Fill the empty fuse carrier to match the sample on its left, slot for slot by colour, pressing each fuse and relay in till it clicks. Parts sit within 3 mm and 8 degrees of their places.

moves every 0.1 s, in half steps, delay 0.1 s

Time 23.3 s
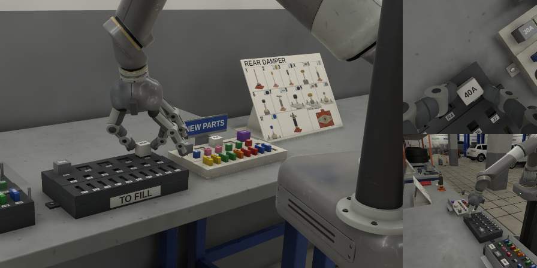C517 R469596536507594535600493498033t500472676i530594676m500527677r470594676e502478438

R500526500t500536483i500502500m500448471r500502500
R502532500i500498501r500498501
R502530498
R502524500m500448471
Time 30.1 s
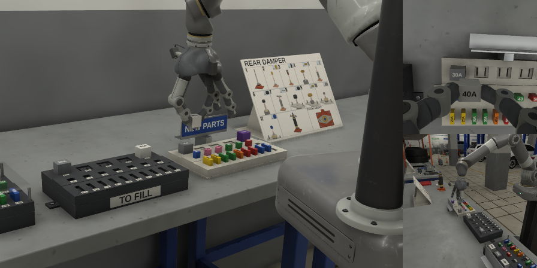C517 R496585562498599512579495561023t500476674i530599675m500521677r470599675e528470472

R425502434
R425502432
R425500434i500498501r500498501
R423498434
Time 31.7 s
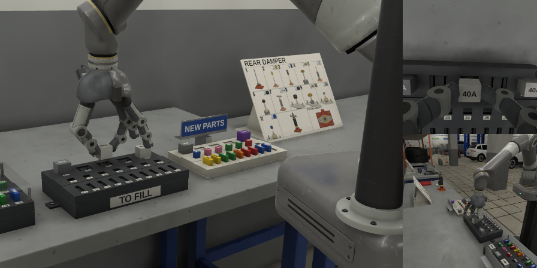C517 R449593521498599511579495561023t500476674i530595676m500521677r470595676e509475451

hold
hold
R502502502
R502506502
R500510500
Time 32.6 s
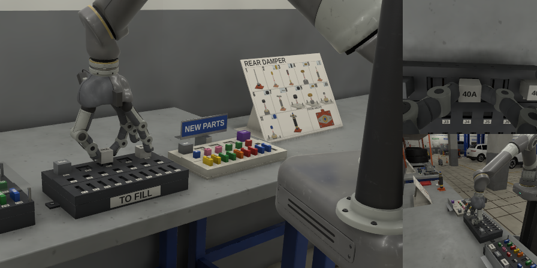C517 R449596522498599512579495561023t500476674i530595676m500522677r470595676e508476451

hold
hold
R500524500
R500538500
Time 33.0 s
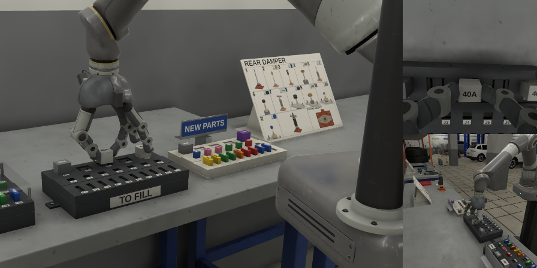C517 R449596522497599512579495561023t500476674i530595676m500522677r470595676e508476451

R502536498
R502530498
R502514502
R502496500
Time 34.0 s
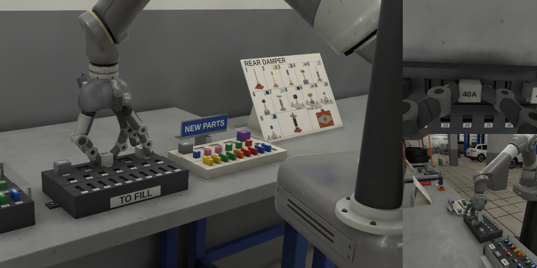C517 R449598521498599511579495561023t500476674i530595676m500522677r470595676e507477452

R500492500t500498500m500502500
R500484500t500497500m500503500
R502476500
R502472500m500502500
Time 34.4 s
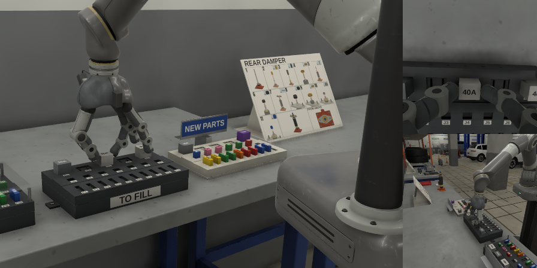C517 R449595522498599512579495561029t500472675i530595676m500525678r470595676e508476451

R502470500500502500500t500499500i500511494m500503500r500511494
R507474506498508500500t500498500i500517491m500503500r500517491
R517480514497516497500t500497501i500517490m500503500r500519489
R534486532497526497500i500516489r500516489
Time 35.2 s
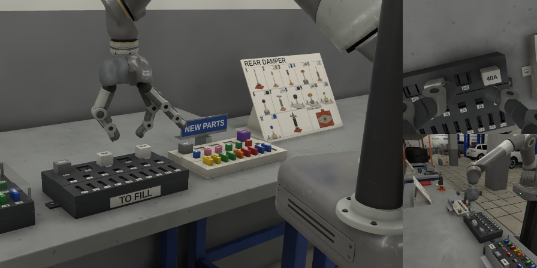C517 R463587533503600507594495534037t500469676i530622659m500529678r470622659e511474455

R579500567492536498500i500502499
R579500569492536498500r500503498
R577500568494536499500
R579500567494536499500r500502498
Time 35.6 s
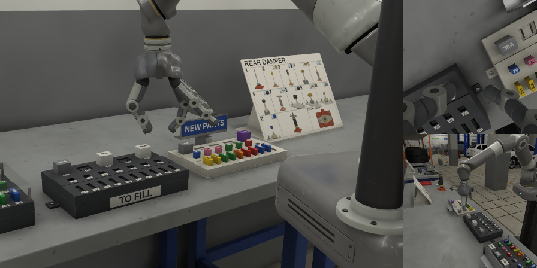C517 R481587548505600500600495507037t500469676i530625656m500529678r470623658e514477465

R577500566494536501500
R579502569494536501500
R579500569494536501500
R579500567494536501500
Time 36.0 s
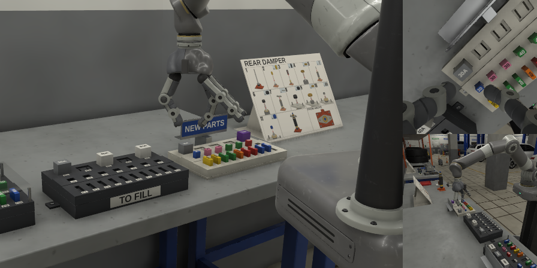C517 R498587563504600493598494479037t500469676i530625657m500529678r470625657e518482477

R579500567495536503500
R579500567495536503500
R579500567495534503500
R578502564495536503500
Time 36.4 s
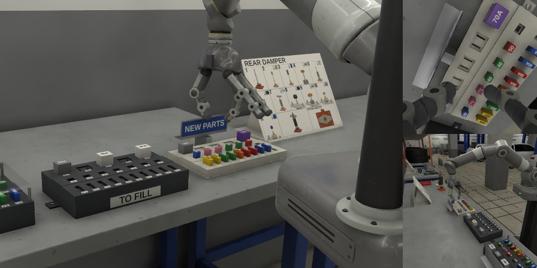C517 R516587578500599488588494452037t500469676i530625657m500529678r470625657e525489490

R572502561495536503500
R560506550495536505500
R547512537497534505500
R529518525497528503500
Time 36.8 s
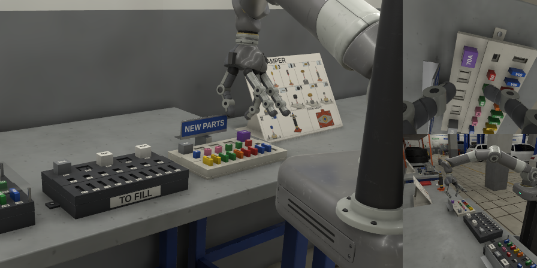C517 R531588590494599484571494430037t500469676i530625657m500529678r470625657e536498503

R515524514499520504500
R507536506500510502500
R502542500
R498542500
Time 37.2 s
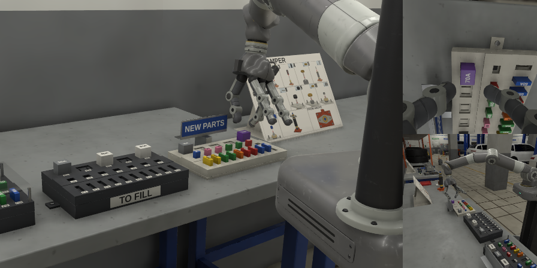C517 R534595593490598484562494422037t500469676i530625657m500529678r470625657e540504507

R500538500
R500526500
R500516500
R500508498
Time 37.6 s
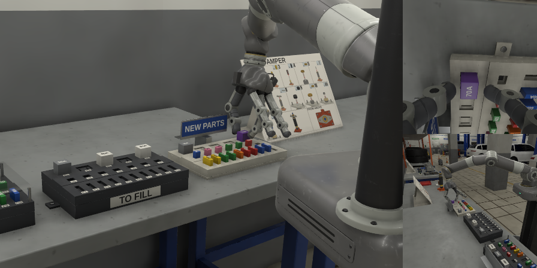C517 R534602593490598484562494422037t500469676i530625657m500529678r470625657e539507509

hold
hold
hold
Rt500504500m500497500
Rt500505500m500496500
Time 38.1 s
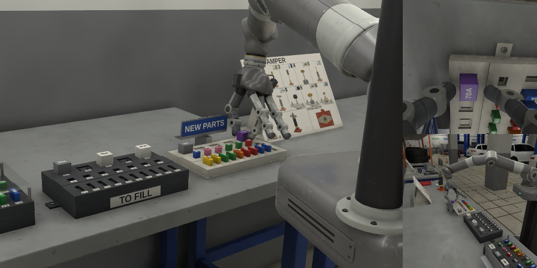C517 R534603593490598484562494422037t500469676i530625657m500529678r470625657e539507509

Rm500496500
Rt500505500m500496500
Rt500504500m500496500
Rt500504500m500496500
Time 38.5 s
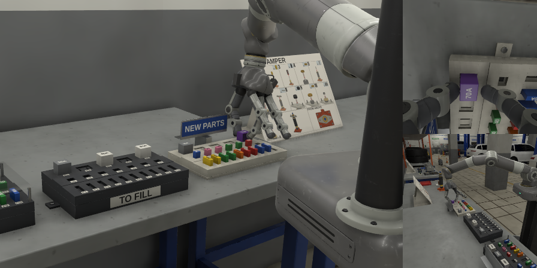C517 R534603593490598484562494422027t500474676i530625657m500525678r470625657e539507509

Rt500505500m500496500
Rt500499500m500496500
Rt500501500m500500501
Rt500513495i500498502m500481492r500496503
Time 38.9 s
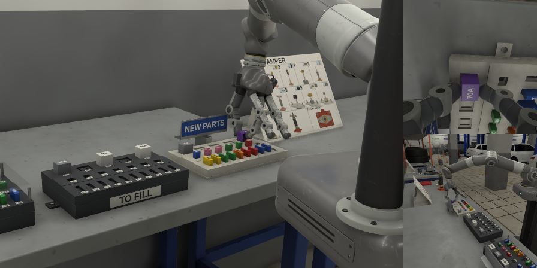C517 R534603593490598484562494422022t500476676i530625657m500521678r470625657e539507509

Rt500527488i500495505m500462480r500493506
Rt500536480i500491508m500450467r500493506
Rt500535481i500491507m500452469r500492506
R500496500i500492506m500451469r500492506
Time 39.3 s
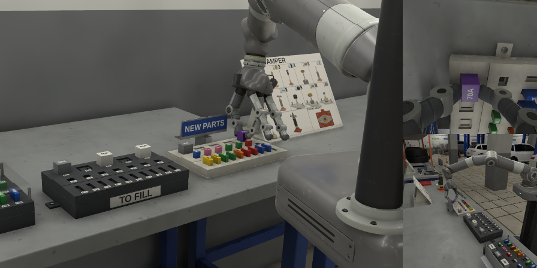C517 R534603593490598484562494422017t500479675i530619662m500519677r470618662e539507509

R502490500t500534482i500492506r500492506
R502468500i500492505r500492505
R498448498i500492505r500492505
R490440492r500492505
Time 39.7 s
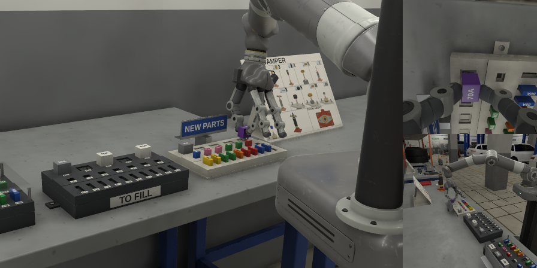C517 R534598593490598484562494422017t500480674i530608670m500519677r470608669e539506508

R481444483i500494503r500492505
R465456472i500494503r500492504
R450468458
R435482444i500494503
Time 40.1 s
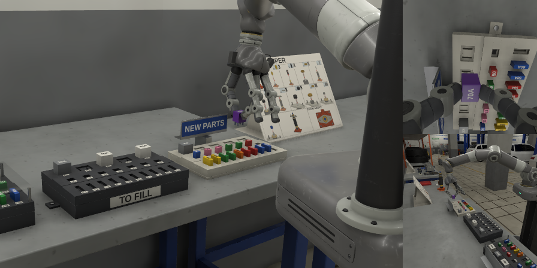C517 R528587588490598485562494422017t500480674i530601673m500519677r470599675e537498503

R424492436i500495502r500497501
R421496433
R421498433i500497501
R421500433
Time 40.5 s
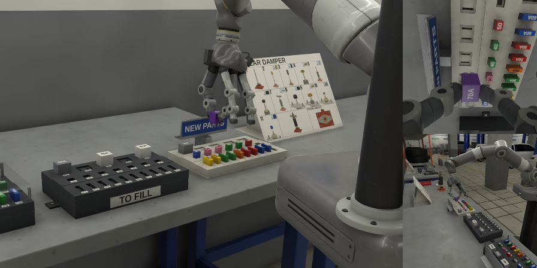C517 R511585574490598485562494422017t500480674i530596676m500519677r470595676e527489492

R421500433e459482444
R421498433e461486444
R423498434
R423500434
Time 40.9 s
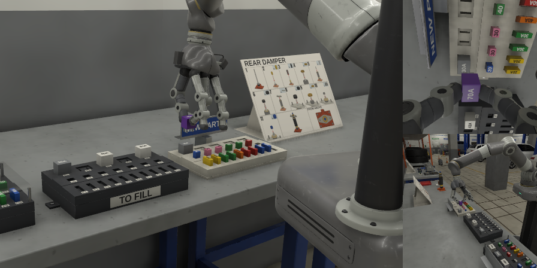C517 R493585559490598485562494422017t500480674i530595676m500519677r470595676e518485479

R421500433
R421500433
R423500434
R423498434
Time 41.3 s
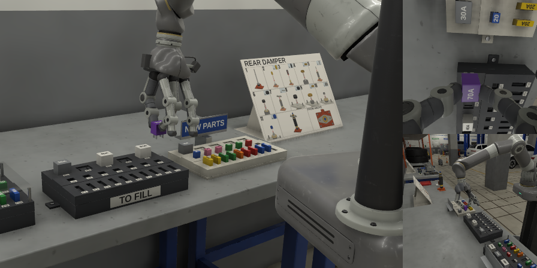C517 R475585544490598484562494422017t500480674i530595676m500519677r470595676e511482468

R421498433
R421500433
R421500433
R424500436
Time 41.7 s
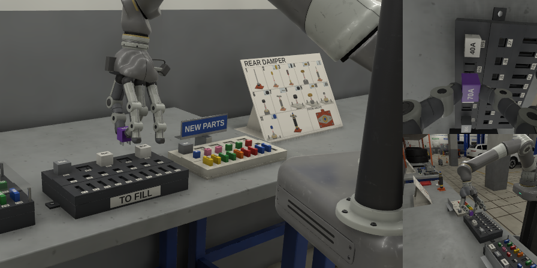C517 R457585529490598484562494422017t500480674i530595676m500519677r470595676e506482458

R428500439
R441506450
R455514463
R472524477
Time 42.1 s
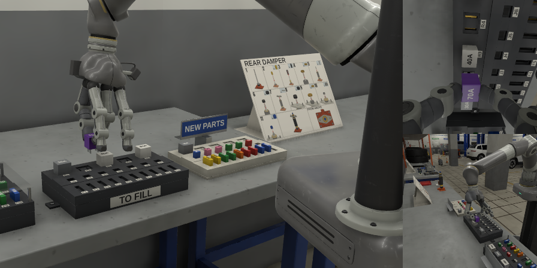C517 R443586516490598484562494422017t500480674i530595676m500519677r470595676e501484450

R485530486
R493528494
R500520498
R502510500
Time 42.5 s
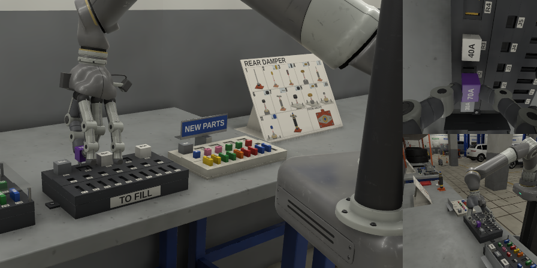C517 R439592514490598484562494422017t500480674i530595676m500519677r470595676e498488449

hold
hold
R502502500
R502506500
R502510500
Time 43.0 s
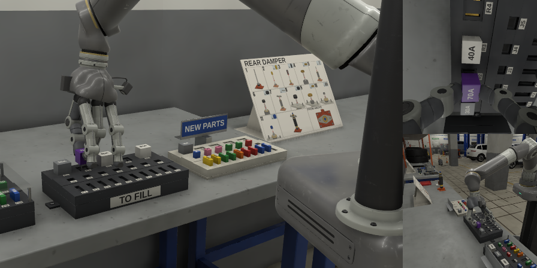C517 R439594514490598484562494422017t500480674i530595676m500519677r470595676e498488449

R502512500
R502512500
R500510500
hold
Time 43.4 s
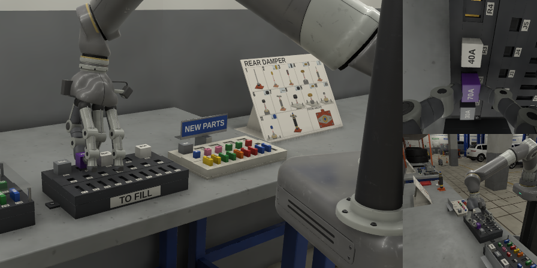C517 R440596514490598484562494422017t500480674i530595676m500519677r470595676e498489450

Rt500533483m500450468
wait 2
R502524500
R502538500
R502536500
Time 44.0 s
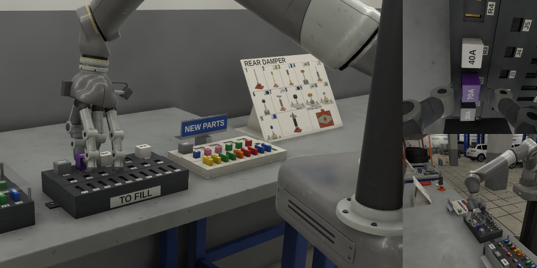C517 R439597514490598484562494422017t500480674i530595676m500520677r470595676e497489450

R502530500
R502510498
R502496498
R502494500
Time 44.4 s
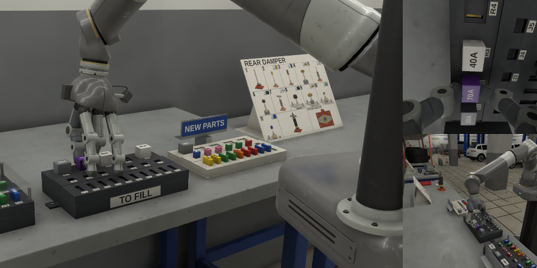C517 R439598514490598484562494422017t500480674i530595676m500519676r470595676e497490450

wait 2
R502496500t500518493m500473488
Rt500500499m500499500
R502494500t500499500m500501500
R502492500t500498500m500502500
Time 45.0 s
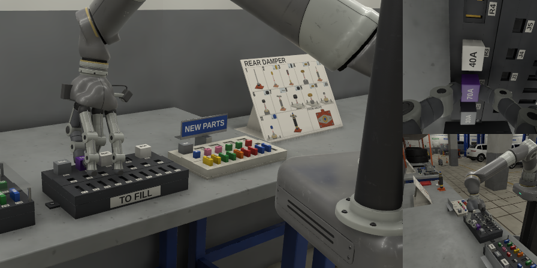C517 R439598514490598484562494422018t500478675i530595676m500520677r470595676e497490450

R500484500t500497500m500503500
R500478500t500494500i500508496m500506500r500508496
R500472500t500493500i500516491m500507500r500517491
R502470500i500517491r500517490
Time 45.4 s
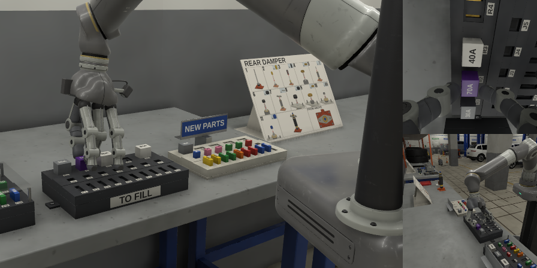C517 R440594514490598484562494422026t500474675i530596675m500523677r470596675e498488450

R509474506502502498500i500516490m500503501r500516489
R517480514503500495500i500513490r500514489
R531486527504500493500i500511491
R544490543506500493500t500499501i500508493
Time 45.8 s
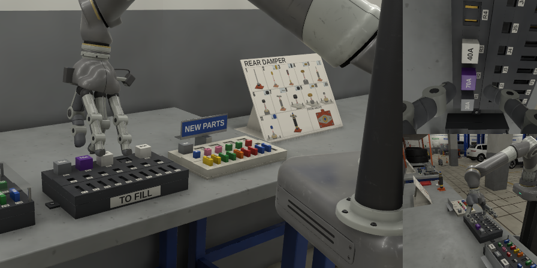C517 R442589516492599486562494422037t500469675i530616664m500529678r470617663e499486449

R560494554508500492500r500504497
R570498561508500490500i500503498
R572500563506500491500
R572500565506500491500
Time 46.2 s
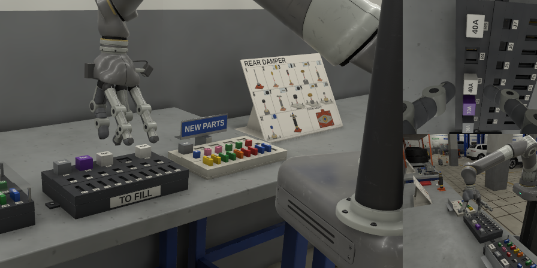C517 R454587527498600491561494421038t500468676i530624657m500529678r470624657e501485452

R573500566506500491500
R572500563508500490500
R572500565508500490500
R572500565506500491500
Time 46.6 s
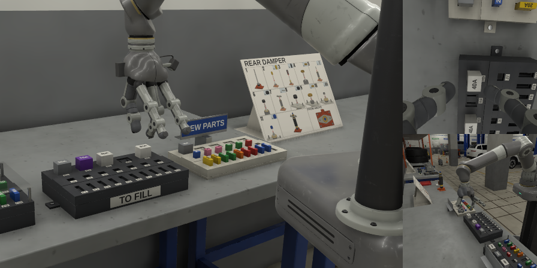C517 R471587542505600496561494421038t500468676i530625657m500529678r470625657e503485458

R570500563508500492500
R567500558508500492500
R555504547508500492500
R541512538508500492500
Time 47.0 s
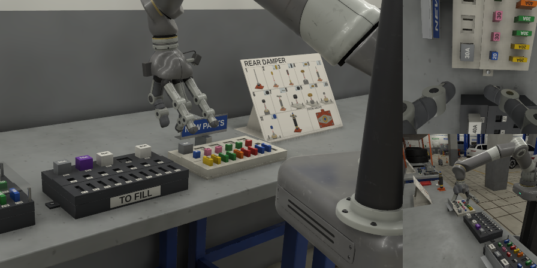C517 R487587556511599501561494421038t500468676i530625657m500529678r470625657e506487465

R525520524506502491500
R512526511504502493500
R505536503503500497500
R502542500
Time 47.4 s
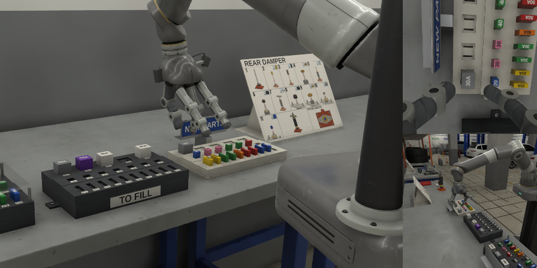C517 R493592562517598505560493420038t500468676i530625657m500529678r470625657e504491468

R500540500
R500536500
R500528500
R500518500
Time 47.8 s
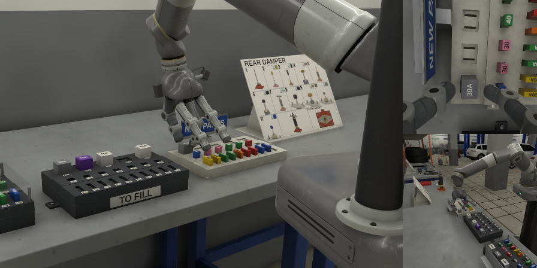C517 R493600562518598505560494420038t500468676i530625657m500529678r470625657e502495469

R500508500
hold
hold
Rt500505500m500495500
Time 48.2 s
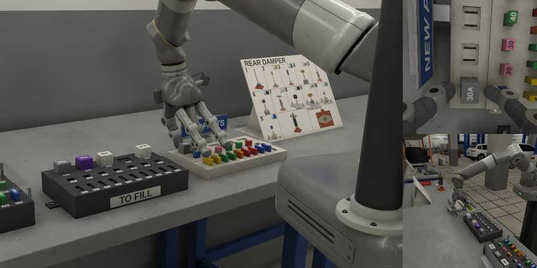C517 R493603562518598506560494420038t500468676i530625657m500529678r470625657e502496470

Rt500506500
Rt500506500m500495500
Rt500506500m500494500
Rt500506500m500495500
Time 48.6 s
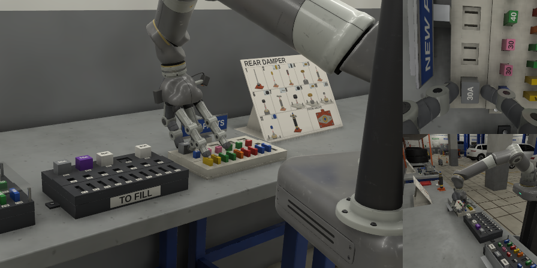C517 R493603562517598506560494420028t500473676i530625657m500524678r470625657e502496469

Rt500506500m500495500
Rt500503500m500498500
Rt500513495i500498502m500479492r500497503
Rt500526487i500494505m500460478r500493506
Rt500536480i500492507m500448465r500493506
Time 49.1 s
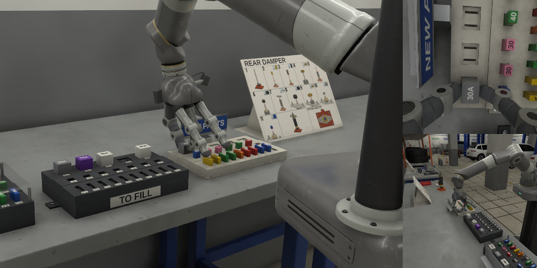C517 R493603562517598506560494420020t500478676i530625657m500521679r470624657e502496469

Rt500534481i500492506m500449466r500492506
R500496500t500535481i500492506m500448466r500492506
R500492500t500534482i500492506r500492506
R500478500i500492505r500492505
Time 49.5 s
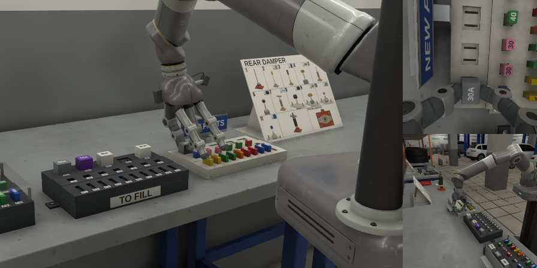C517 R493603562517598506560494420017t500480675i530615665m500520678r470615665e502496469

R500462498i500492505r500492505
R493446492i500492505r500492505
R485438484i500492505r500492505
R472446471i500493504r500492504
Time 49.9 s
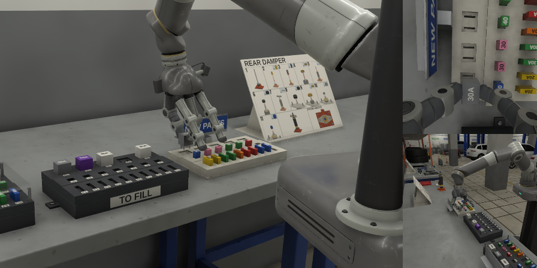C517 R493595561517598506560494420017t500480675i530606671m500520678r470606671e503492467

R458462460
R444480449
R436490439i500498501r500496501
R433496434
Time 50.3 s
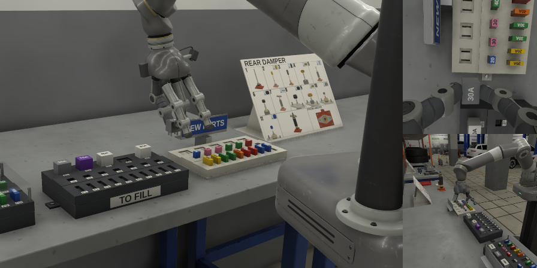C517 R484586553517598506560494420017t500480675i530599675m500520678r470598675e502488460

R432500436
R436502439
R439502441
R450506450
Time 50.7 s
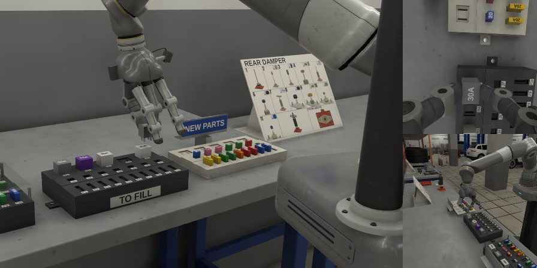C517 R469586538518598506560494420017t500480675i530598675m500520678r470594676e498488450

R463514463
R476524478
R486530489
R495528495
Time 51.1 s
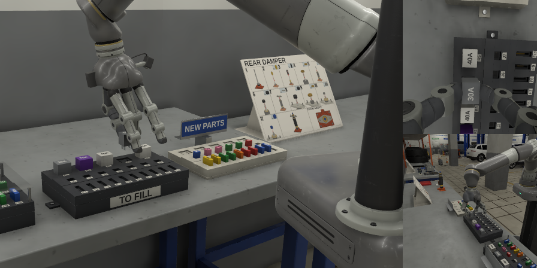C517 R460589530518598506560494420017t500480675i530598675m500520678r470594676e495490445

R500520498
R502512500
hold
hold
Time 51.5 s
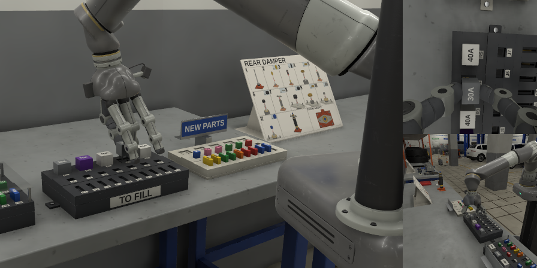C517 R459594529518598506560494420017t500480675i530598675m500520678r470594676e494493445

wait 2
R500502500
R500508500
R500512500
R502512500
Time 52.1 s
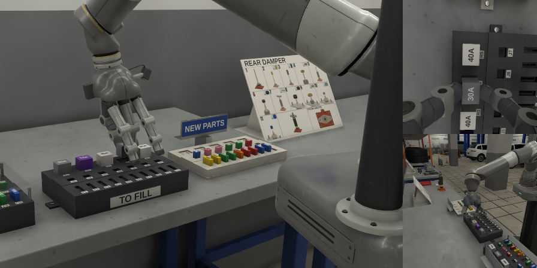C517 R459594529517598506560494420017t500480675i530598675m500520678r470594676e494493445

R502510500
hold
hold
hold
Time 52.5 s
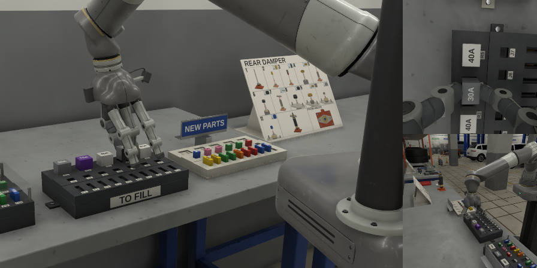C517 R459596529517598506560494420017t500480675i530598675m500520678r470594676e493494445

R500522500
R500536500
R500534500
R500528498
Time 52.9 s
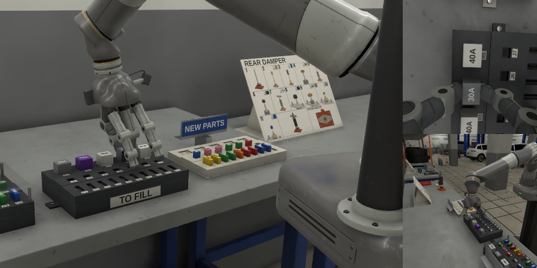C517 R459598529517598506560495420016t500480674i530598675m500520677r470594676e493495445

R502508498
R502496498
R502494498
hold
